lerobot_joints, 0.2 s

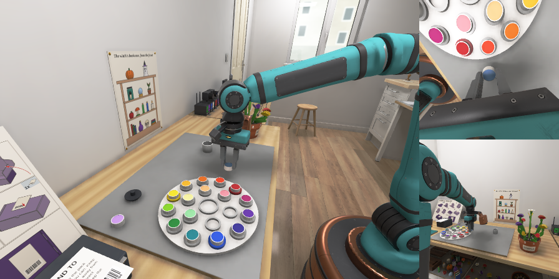R joints -28 7 101 0 72 112, 639 308 75, 0 -1 -100, 99 12 0, 28. Camera 414 820 417, 46 -78 -42, -86 -52 2
{"j1.pos": -28.2, "j2.pos": 7.0, "j3.pos": 100.7, "j4.pos": -0.4, "j5.pos": 72.3, "j6.pos": 111.6, "grip.pos": 25}

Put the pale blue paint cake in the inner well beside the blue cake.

{"j1.pos": -33.0, "j2.pos": 8.2, "j3.pos": 99.1, "j4.pos": -0.1, "j5.pos": 72.4, "j6.pos": 118.8, "grip.pos": 0}
